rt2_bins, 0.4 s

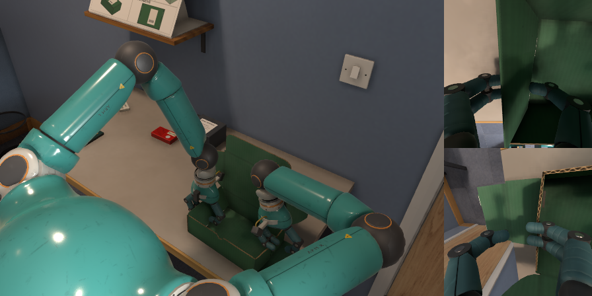R 466 -151 63, 1 -30 -95, 0 95 -30, 25, tips 0 -22 129, 12 20 130, -12 21 131. L 451 101 21, 0 0 -100, -1 -100 0, 31, tips 0 25 128, 12 -23 129, -12 -22 129. Base. Camera -127 -407 871, 63 49 -61, 63 -78 2

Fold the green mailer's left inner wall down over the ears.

0 128 128 128 128 128 128 192 128 128 128 128 128 128 128 127 128 128 132 128 128 128 128 233 128 124 127 128 132 127 128 132 128 128 128 128
